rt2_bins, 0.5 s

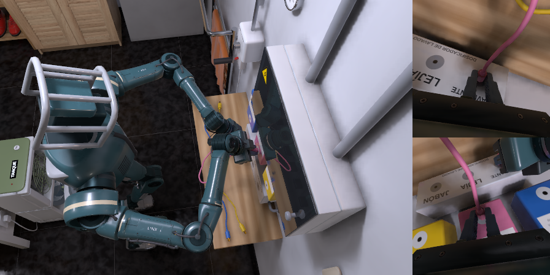R 593 -34 227, 62 14 -77, -1 99 17, 17. L 594 69 93, 62 -14 -77, 2 99 -17, 16. Base. Camera 336 -489 1289, 8 45 -89, 99 -15 1

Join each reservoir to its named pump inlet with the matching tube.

0 128 128 128 128 127 128 172 128 128 128 128 129 128 168 128 128 128
